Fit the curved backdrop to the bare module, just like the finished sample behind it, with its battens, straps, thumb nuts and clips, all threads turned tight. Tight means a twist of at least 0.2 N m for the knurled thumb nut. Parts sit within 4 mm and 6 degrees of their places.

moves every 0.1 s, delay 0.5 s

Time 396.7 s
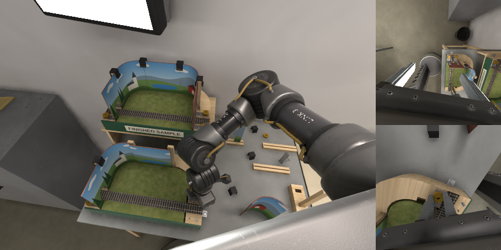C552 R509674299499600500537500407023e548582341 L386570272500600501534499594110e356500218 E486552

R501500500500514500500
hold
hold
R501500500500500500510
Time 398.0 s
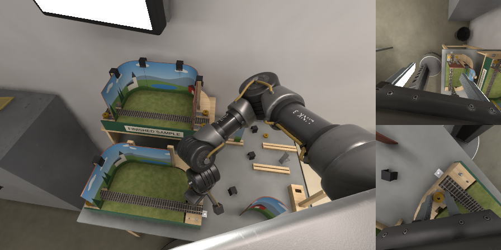C552 R509674300499600500433500426032e548583340 L386570272500600501534499594110e356500218 E486552

R499500500500439500500
R500500500500439500500e493492501
R500500500500438500500
R500500500500439500500
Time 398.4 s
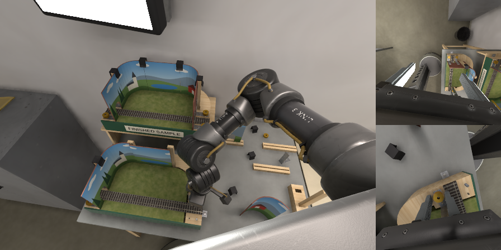C552 R509674300499600500482500402032e547581341 L386570272500600501534499594110e356500218 E486552

R500500499500439500500
R501499500500439500500e494492501
R500499500500438501500
R500500500500439501500
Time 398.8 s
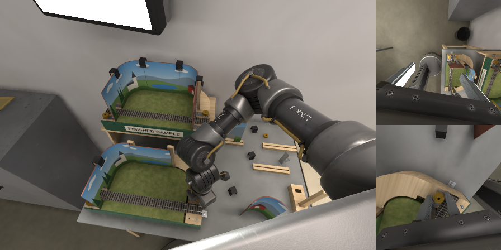C552 R509674300500600500565500424032e544578342 L386570272500600501534499594110e356500218 E486552

R500501500500439500500e501502500
R500500500501439500500
R500500500500439500500
R500500500500438500500
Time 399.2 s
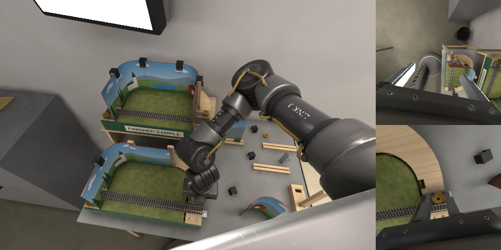C552 R509674299500600500600500503032e542575342 L386570272500600501534499594110e356500218 E486552

R500499500500439501500e505503500
R500499500500439501500
R501500500500440500500
R501500500500439500500
